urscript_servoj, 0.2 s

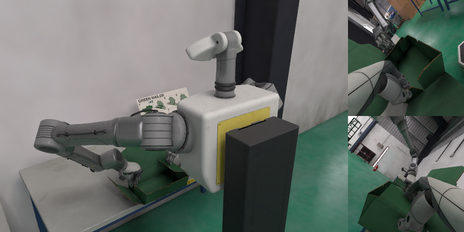R joints 65 52 -117 95 30 40 23, 510 -86 895, -4 58 -82, -6 81 58, 59, tips 12 13 134, 25 89 135, 6 87 135, -11 90 131. L joints 67 57 -110 97 -70 6 117, 527 149 858, 26 2 -96, -8 100 0, 0, tips 17 -40 134, 24 -53 135, 7 -55 135, -11 -57 130. Torso joints 834. Base. Camera -629 612 1726, 79 -48 -39, -53 -84 -3
servoj([1.1384, 0.9107, -2.0431, 1.6499, 0.5295, 0.7041, 0.3937]) # right
rq_move(109) # right
set_thumb([0.012, 0.013, 0.134]) # right
set_index([0.025, 0.089, 0.135]) # right
set_middle([0.006, 0.087, 0.135]) # right
set_ring([-0.011, 0.090, 0.131]) # right
servoj([1.1773, 0.9939, -1.9141, 1.6918, -1.2260, 0.0993, 2.0421]) # left
rq_move(255) # left
set_thumb([0.017, -0.040, 0.134]) # left
set_index([0.024, -0.053, 0.135]) # left
set_middle([0.007, -0.055, 0.135]) # left
set_ring([-0.011, -0.057, 0.130]) # left
set_torso([0.834])
set_base([0.000, 0.000, 0.0000])

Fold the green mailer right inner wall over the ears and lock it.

servoj([1.1719, 0.8857, -2.0672, 1.6764, 0.5175, 0.5654, 0.4177]) # right
rq_move(101) # right
set_thumb([0.012, 0.013, 0.135]) # right
set_index([0.025, 0.088, 0.135]) # right
set_middle([0.007, 0.091, 0.136]) # right
set_ring([-0.011, 0.089, 0.131]) # right
servoj([1.1694, 0.9923, -1.9056, 1.6851, -1.2208, 0.1088, 2.0354]) # left
set_thumb([0.014, -0.070, 0.120]) # left
set_index([0.020, -0.034, 0.126]) # left
set_middle([0.006, -0.048, 0.131]) # left
set_ring([-0.011, -0.055, 0.130]) # left
set_base([0.000, 0.000, 0.0004])
